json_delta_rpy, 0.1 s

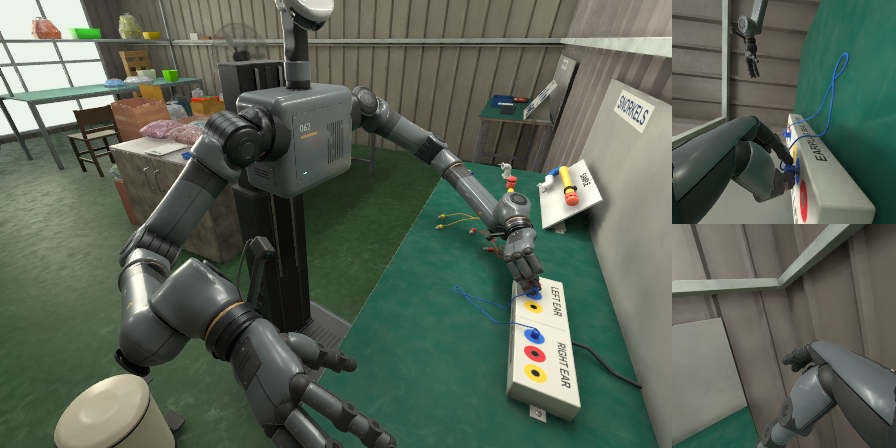R 557 -455 243, 69 50 -52, 70 -64 32, 96, tips 17 -13 122, 29 106 123, 6 107 125, -18 107 121. L 673 100 65, 70 -32 -63, 15 94 -31, 1, tips 15 -33 123, 24 -57 125, 6 -44 66, -13 -42 59. Base. Camera 651 -610 559, -53 67 -51, 79 62 0

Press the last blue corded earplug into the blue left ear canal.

{"left": {"position": {"x": -0.3, "y": -0.2, "z": 2.6}, "rotation": {"roll": 2.3, "pitch": 1.9, "yaw": -0.4}, "grip": 0.03, "index": {"index_x": 0.0, "index_y": -1.6, "index_z": 0.1}}}
